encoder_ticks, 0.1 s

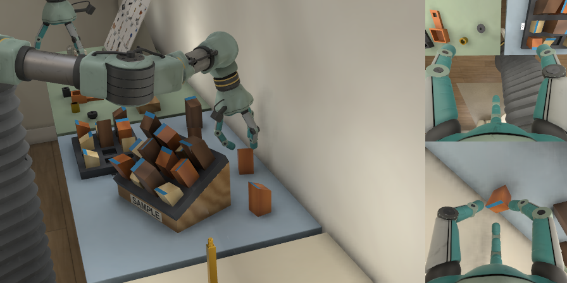R joints 72 64 -74 75 -137 95 87, 541 -555 87, 17 -17 -97, 26 96 -12, 51, tips 0 -34 146, 29 17 146, -29 17 147. L joints 105 19 -92 104 -111 109 -41, 446 34 241, 0 0 -100, 0 -100 0, 142, tips 0 82 147, 71 -41 147, -71 -41 147. Torso joints 341. Base. Camera -422 -1354 681, 66 62 -43, 67 -74 -5
2867,2780,1203,2904,484,3129,3041,51,0,-34,146,29,17,146,-29,17,147,3240,2268,1000,3228,787,3285,1584,142,0,82,147,71,-41,147,-71,-41,147,341,0,0,2048

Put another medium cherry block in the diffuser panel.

2823,2769,1211,2890,490,3081,3064,43,0,-29,146,25,15,146,-25,15,147,3240,2268,1000,3228,787,3285,1584,142,0,82,147,71,-41,147,-71,-41,147,341,0,0,2048
